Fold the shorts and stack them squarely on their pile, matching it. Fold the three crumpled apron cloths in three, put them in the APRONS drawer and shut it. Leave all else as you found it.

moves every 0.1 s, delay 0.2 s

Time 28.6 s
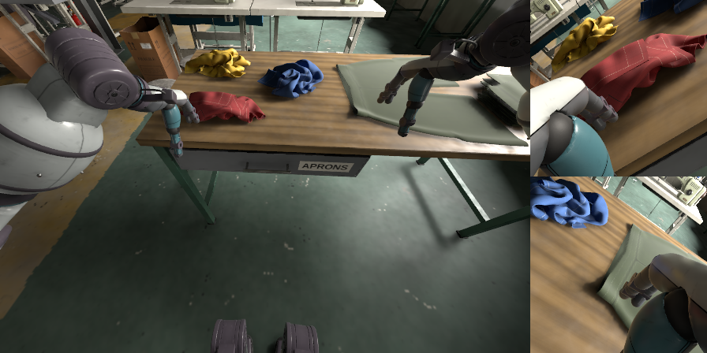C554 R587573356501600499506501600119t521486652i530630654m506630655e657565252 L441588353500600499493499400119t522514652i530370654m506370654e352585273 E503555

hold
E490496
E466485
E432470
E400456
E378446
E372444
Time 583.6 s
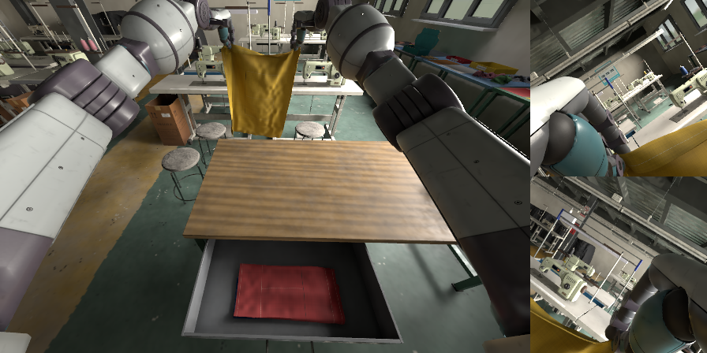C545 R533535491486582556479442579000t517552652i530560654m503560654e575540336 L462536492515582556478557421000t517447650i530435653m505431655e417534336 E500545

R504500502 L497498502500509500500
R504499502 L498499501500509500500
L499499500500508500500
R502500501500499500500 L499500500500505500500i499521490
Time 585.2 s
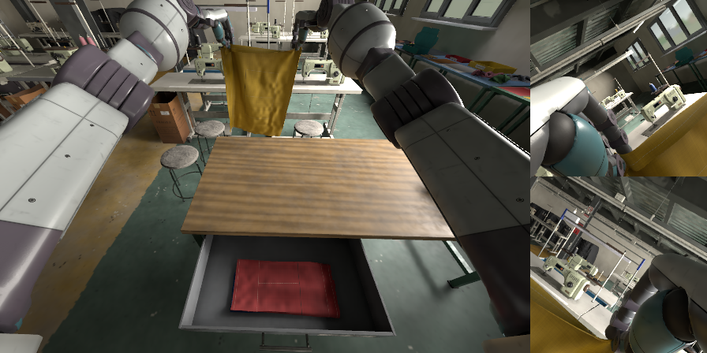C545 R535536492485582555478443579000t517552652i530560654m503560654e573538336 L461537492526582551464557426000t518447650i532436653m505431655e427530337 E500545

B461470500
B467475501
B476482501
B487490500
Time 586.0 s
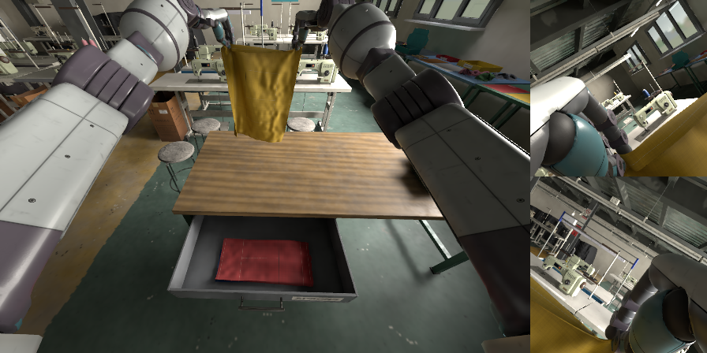C544 R535534492485582556478442579000t517552652i530560654m503560654e573539337 L461535493525582552464558427000t518447650i532436653m505431655e427530338 E500545

hold
hold
hold
hold
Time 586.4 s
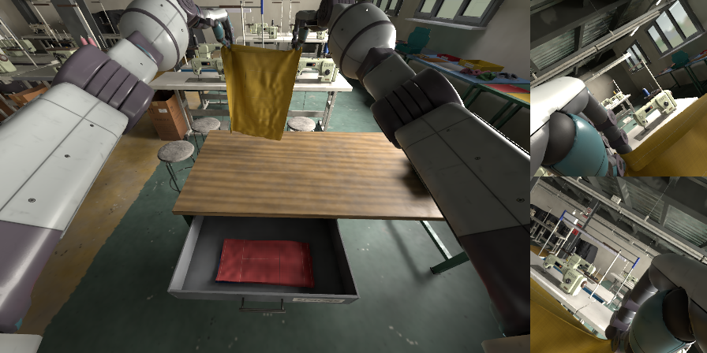C545 R535535492485582555478443579000t517552652i530560654m503560654e573538336 L461536493525582551464557427000t518447650i532436653m505431655e427530337 E500545

hold
hold
hold
hold
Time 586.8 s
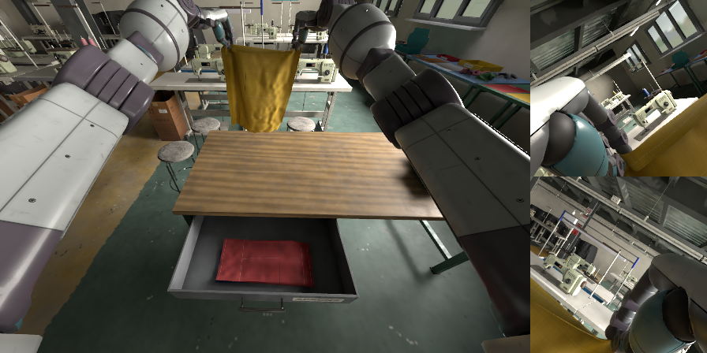C545 R535535492485582555478443579000t517552652i530560654m503560654e573538336 L461536493525582551464557426000t518447650i532436653m505431655e427530337 E500545

hold
hold
hold
L500501501
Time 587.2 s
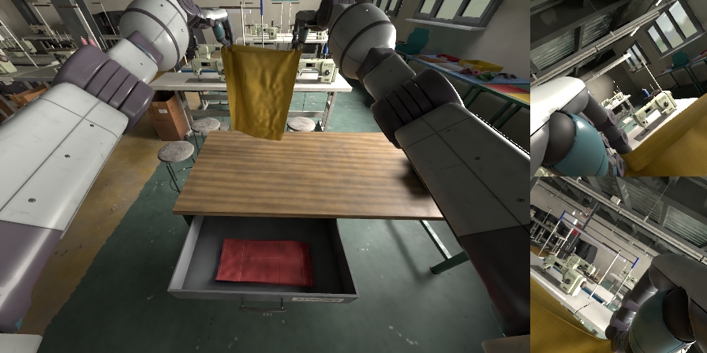C545 R535534492485582555478443579000t517552652i530560654m503560654e573538336 L461535493525582552464557427000t518447650i532436653m505431655e427530338 E500545

hold
hold
hold
hold
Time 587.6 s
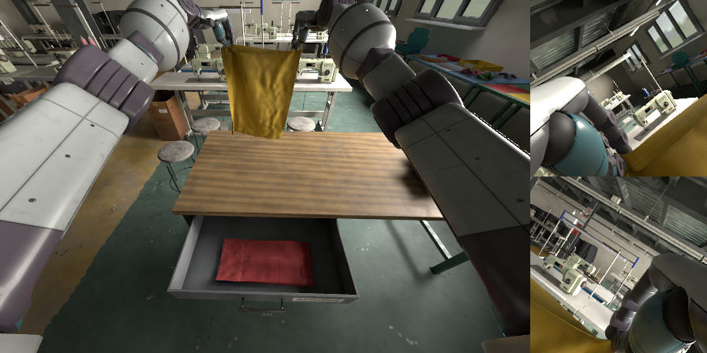C545 R535535492485582555478443579000t517552652i530560654m503560654e573538336 L461536493525582551464557426000t518447650i532436653m505431655e427530337 E500545

hold
hold
hold
hold
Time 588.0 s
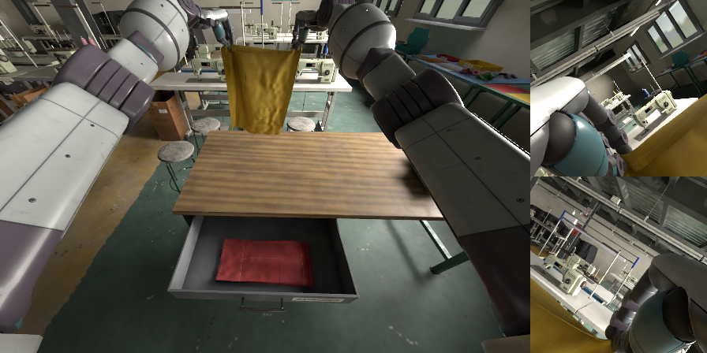C545 R535535492485582555478443579000t517552652i530560654m503560654e573538336 L461536493525582551464557427000t518447650i532436653m505431655e427530337 E500545

hold
hold
hold
hold
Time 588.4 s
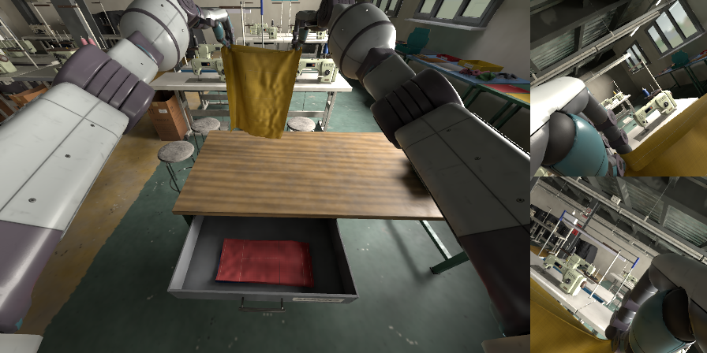C545 R535535492485582555478443579000t517552652i530560654m503560654e573538336 L461536493525582551464557427000t518447650i532436653m505431655e427530337 E500545

hold
hold
hold
hold
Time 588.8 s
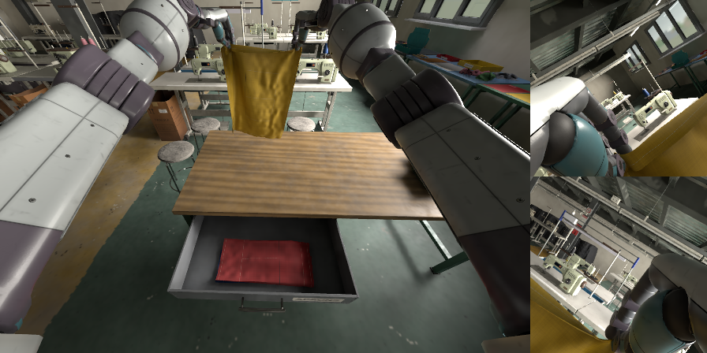C545 R535535492485582555478443579000t517552652i530560654m503560654e573538336 L461536493525582551464557427000t518447650i532436653m505431655e427530337 E500545

hold
hold
hold
hold
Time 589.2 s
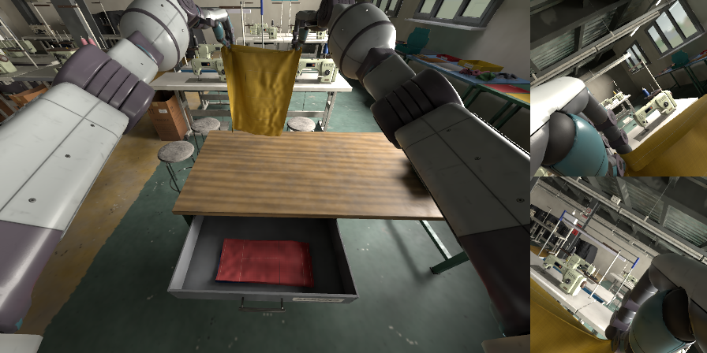C545 R535535492485582555478443579000t517552652i530560654m503560654e573538336 L461536493525582551464557427000t518447650i532436653m505431655e427530337 E500545

hold
hold
hold
hold
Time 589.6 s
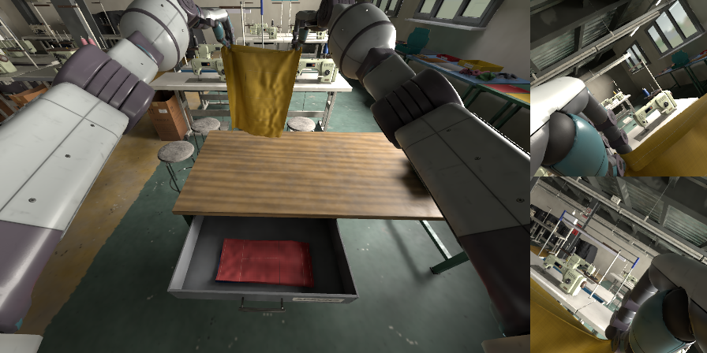C545 R535535492485582555478443579000t517552652i530560654m503560654e573538336 L461536493525582551464557427000t518447650i532436653m505431655e427530337 E500545

hold
hold
hold
hold
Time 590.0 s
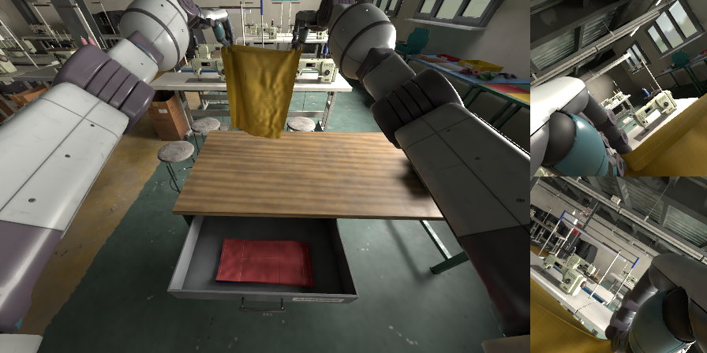C545 R535535492485582555478443579000t517552652i530560654m503560654e573538336 L461536493525582551464557427000t518447650i532436653m505431655e427530337 E500545

hold
hold
hold
hold
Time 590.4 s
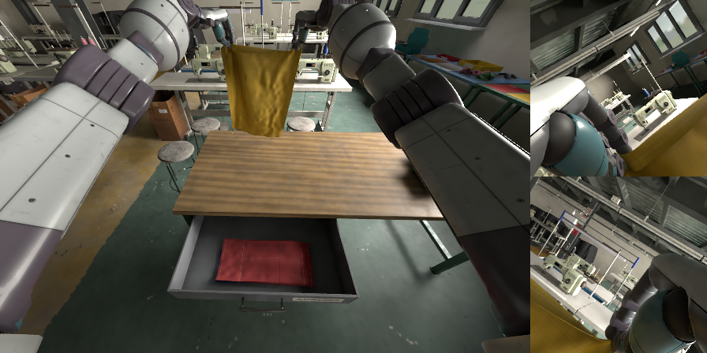C545 R535535492485582555478443579000t517552652i530560654m503560654e573538336 L461536493525582551464557427000t518447650i532436653m505431655e427530337 E500545

hold
hold
hold
hold
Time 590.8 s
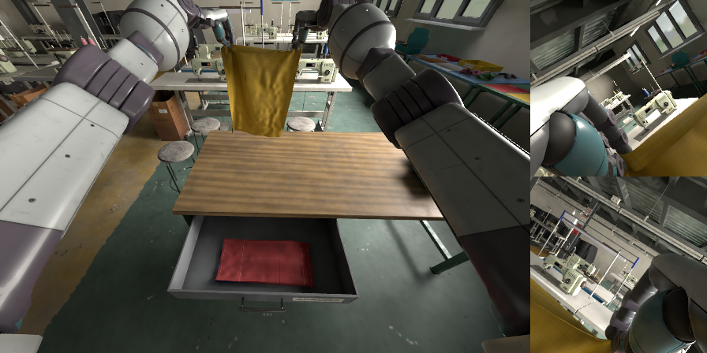C545 R535535492485582555478443579000t517552652i530560654m503560654e573538336 L461536493525582551464557427000t518447650i532436653m505431655e427530337 E500545

hold
hold
hold
hold
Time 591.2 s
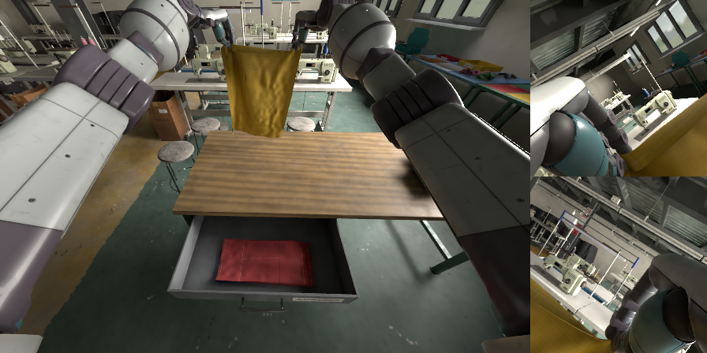C545 R535535492485582555478443579000t517552652i530560654m503560654e573538336 L461536493525582551464557427000t518447650i532436653m505431655e427530337 E500545

hold
hold
hold
hold
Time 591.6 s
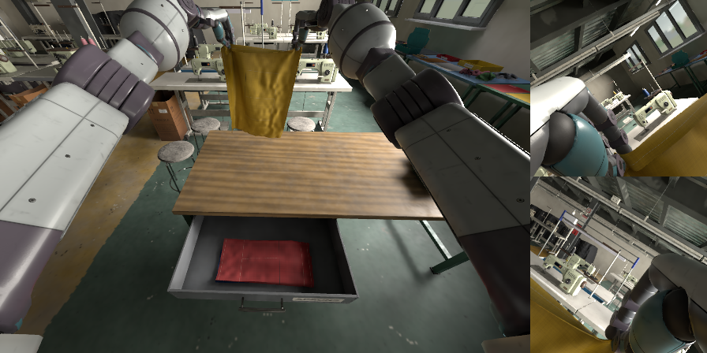C545 R535535492485582555478443579000t517552652i530560654m503560654e573538336 L461536493525582551464557427000t518447650i532436653m505431655e427530337 E500545

hold
hold
hold
R500506501 L500506501
R500512502501501500500 L500512502501499499500
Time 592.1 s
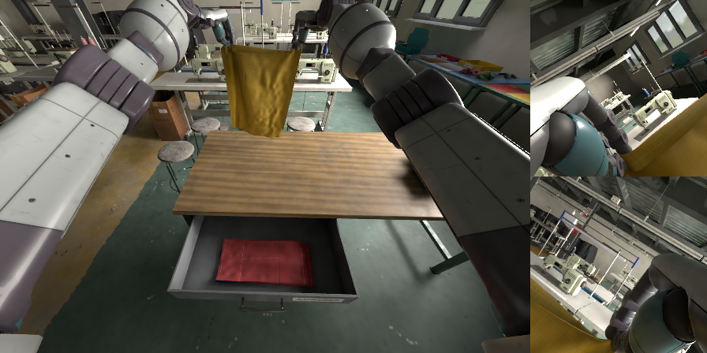C545 R535535492485582555478443579000t517552652i530560654m503560654e573538336 L461536493525582551464557427000t518447650i532436653m505431655e427530337 E500545

R500519503502501501500 L501519503502499499500
R501521504503501501500 L500521504503499499500
R502522503504502501500 L501521503504499499500
R503520502504502501500 L503521502504498498500
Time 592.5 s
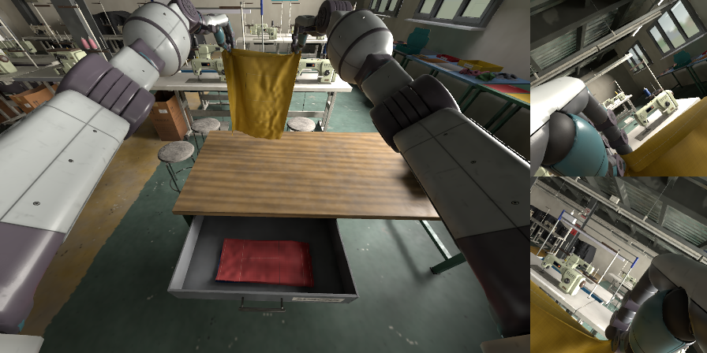C545 R535539493485581556479442578000t517552652i530560654m503560654e573542336 L461540493526581553465558427000t518447650i532436653m505431655e426534338 E500545

R506517500504502501500 L507517500503498498500
R510513498503502501500 L512513498503498498500
R518511496503503501500 L517511496503497499500
R523510495503503501500 L522511495503497499500
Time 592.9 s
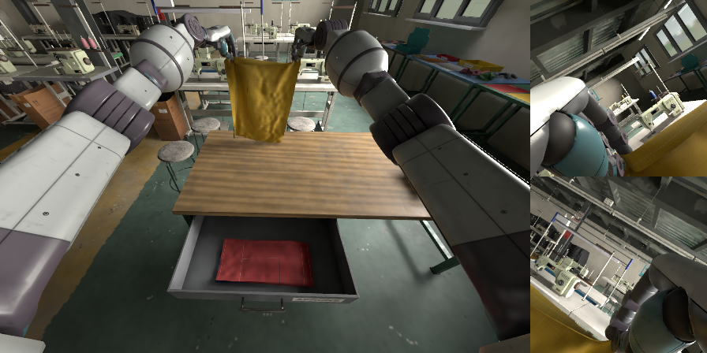C545 R536547494485578561481437576000t517552652i530560654m503560654e577550335 L463548494526578557468563429000t518447650i532436653m505431655e422543336 E500545

R521510491 L522509491502497499500
R518509487502501500500 L518509486502498499500e480513494
R513509482 L513511481501498500500
R509509479501500500500 L509510479501498499500
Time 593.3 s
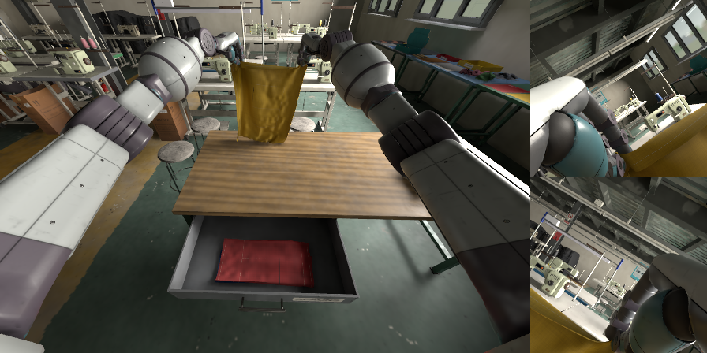C545 R544551492487576564485434574000t517552652i530560654m503560654e585557332 L470552492524575561472566430000t518447650i532436653m505431655e417550335 E500545

R506509478 L506510478
R505511479e523517487 L504511479500499499500
R502512480 L503511480500498500500
R502513481 L502512481
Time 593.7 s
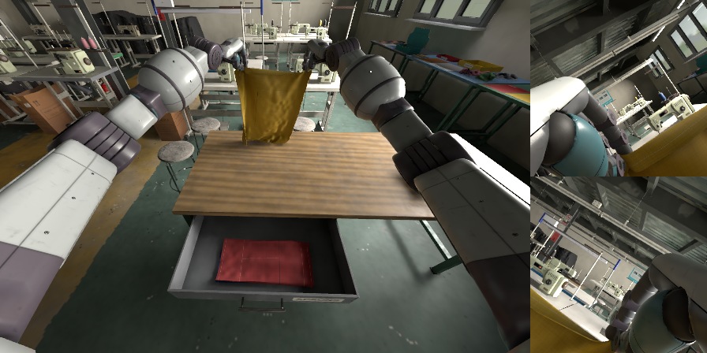C545 R549555484487574566485433573000t518552652i530560654m503560654e595567326 L475556484523574563474567430000t518447650i532436653m505431655e408557332 E500545

R501512482 L501512482500499500500
R501510484 L500510484500499500500
R500508487 L500508487
R500507491 L500507490
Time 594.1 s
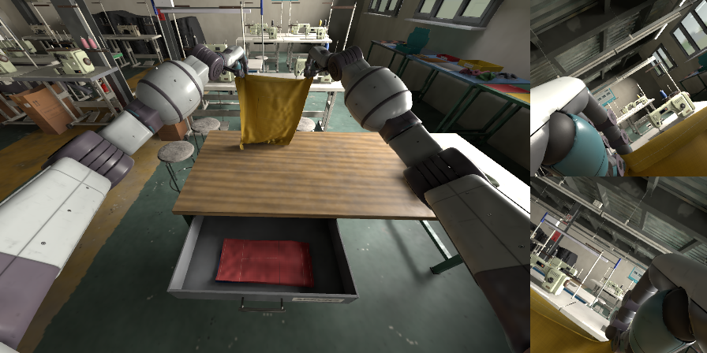C545 R549560475487574566485433573000t518552652i530560654m503560654e602573321 L475561476522574564476567430000t518447650i532436653m505431655e402566328 E500545

R500503496 L500503495500499500500
hold
R500501500 L500501500499500500500
hold
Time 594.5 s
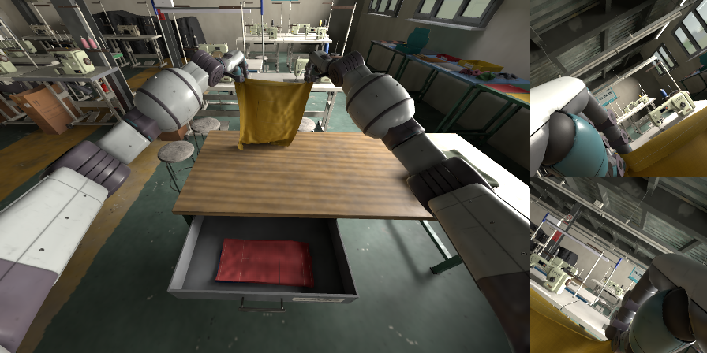C545 R549562471487574565485433573000t518552652i530560654m503560654e605577318 L475563472521574564477567430000t518447650i532436653m505431655e399570326 E500545

L500500500
hold
hold
hold
R502498493 L502498493
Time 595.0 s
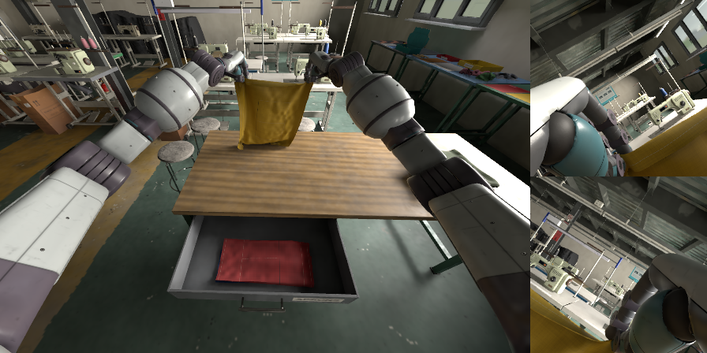C545 R549562471487575565485433573000t518552652i530560654m503560654e605577318 L476563472521575563477567429000t518447650i532436653m505431655e399570326 E500545

R505496485 L504496486
R508495477 L506495478e489506493
R508495472 L508495472e487508491
R508498468500500501500 L508498468e486511489
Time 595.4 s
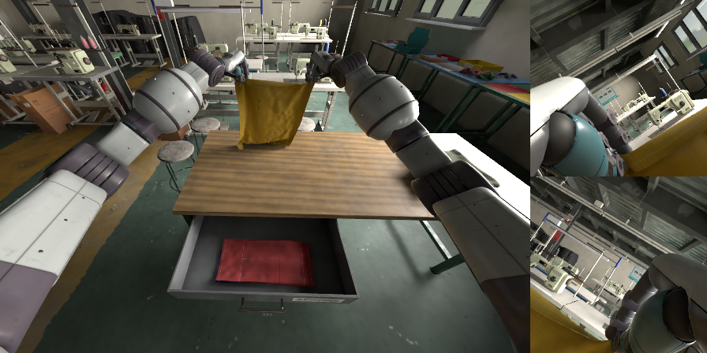C545 R551562467487575565485433573000t518552652i530560654m503560654e608578316 L477562468521575563477567429000t518447650i532436653m505431655e398571325 E500545

R507501466 L508502467500499500500e486514488
R507507466 L507507467
R506514467500501500500 L506514467500499500500
R505520468 L505521467500499500500
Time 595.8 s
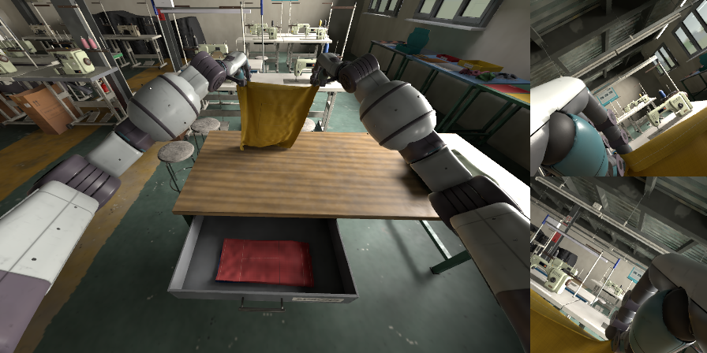C545 R553561454486574566486433573000t518552652i530560654m503560654e616582309 L480562455520574564477567429000t518447650i532436653m505431655e392575321 E500545

R503525468500502500500 L504524468500498500500
R502526469e515518475 L503527470
R501527471499501500500 L503527471499499500500
R501526472 L501526472499499500500
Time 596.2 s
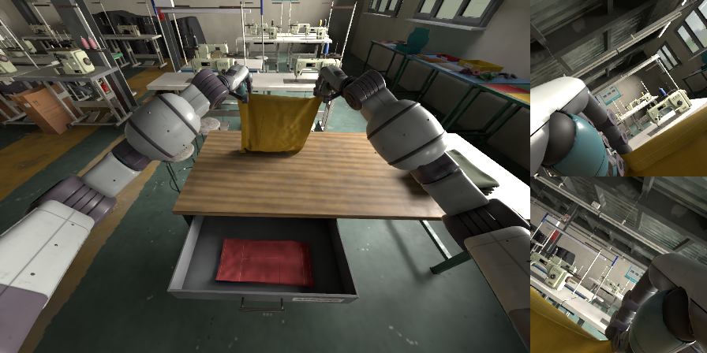C545 R555569441488574566487432573000t518552652i530560654m503560654e624591299 L481570441519574565479567429000t518447650i532436653m505431655e388585314 E500545

R500528473 L500526473
R500527474499500500500 L499527474499499501500e490516483
R499527474 L500528474e490515483
R499528475498500499500 L499529475498499500500e491516482
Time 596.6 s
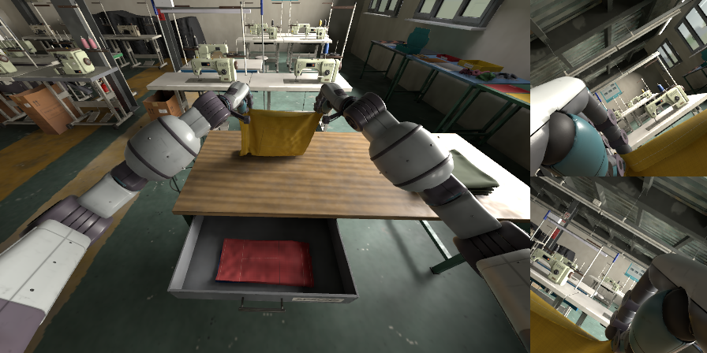C545 R555580429488574566487433573000t518552652i530560654m503560654e629598289 L482581430519574564480567429000t518447650i532436653m505431655e384594307 E500545

R498530475 L498530476498499500500e492518481
R498529477 L498529477499499500500e493517480
R497532477499500500500 L497532477e493517479
R497529480 L497529480499499500500e494515481
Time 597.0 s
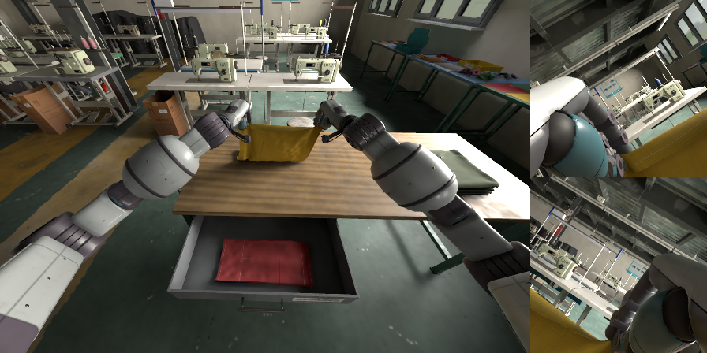C545 R555591418488575565487434574000t518552652i530560654m503560654e632603279 L481592419517575563480566427000t518447650i532436653m505431655e380601299 E500545

R496526483499500500500 L497526483
R497520488 L498520488
R497515491 L497516491499500501500
R498509495 L498509496
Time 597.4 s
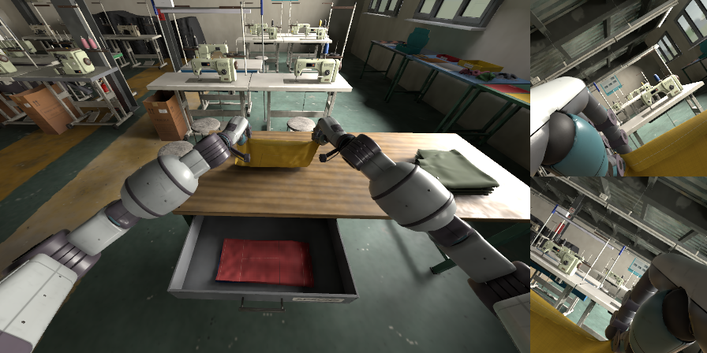C545 R553603411488576564487435575000t518552652i530560654m503560654e633610270 L480604411517576563481565426000t518447650i532436653m505431655e377608291 E500545

R499504498499501500500
L500500500
R500500501
hold
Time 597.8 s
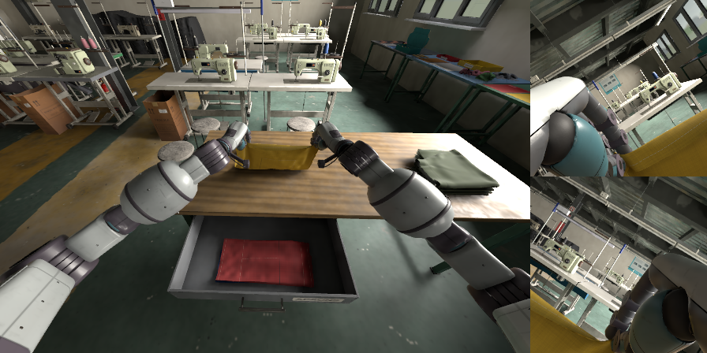C545 R553606409489576564488435575000t518552652i530560654m503560654e633612268 L479607410516577562480564426000t518447650i532436653m505431655e376610288 E500545

hold
hold
R500506495 L500506496500499500500
R500513490 L499513490
R499523483500500499500 L499523482
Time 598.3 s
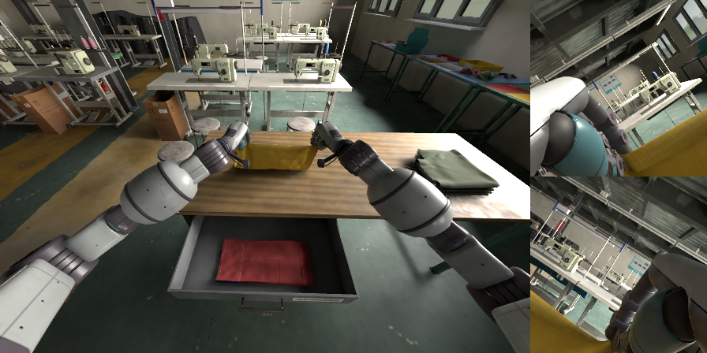C545 R553606409489576563488436575000t518552652i530560654m503560654e633612268 L479607409516577562481564426000t518447650i532436653m505431655e376610288 E500545

R498528478e503511476 L498528478e495515477
R497532474 L498533474500499499500e496517473
R497532474 L498532474e496518472
R498533473 L499533474500499500500e497518472
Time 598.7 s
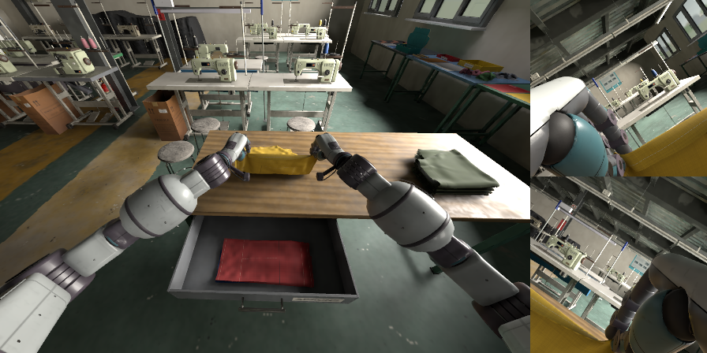C545 R552616401489577563487436575000t518552652i530560654m503560654e633616261 L478617402515577562481564426000t518447650i532436653m505431655e375614282 E500545

R498533474 L499533474501499500500e498517472
R498532474501500500500 L499532474
R498532473 L499533473501499499500
R499532472502500500500 L498532472502498499500
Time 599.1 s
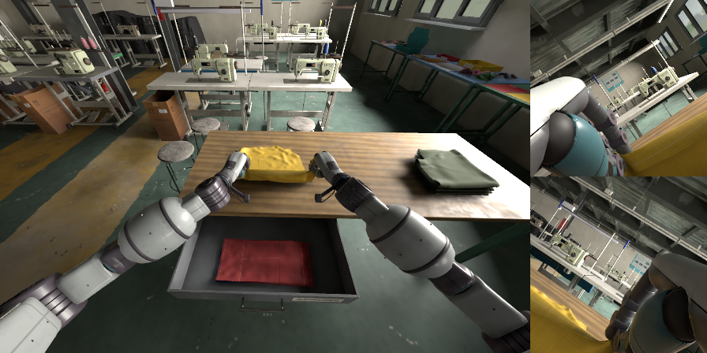C545 R551631389489576564487435575000t518552652i530560654m503560654e632623246 L478632389515576563483565426000t518447650i532436653m505431655e373623267 E500545

R499530473502500500500 L499531472502498500500
R499525478502500500500 L500524478502499500500e502512474
R499516485 L500515486
R500508493 L499508494
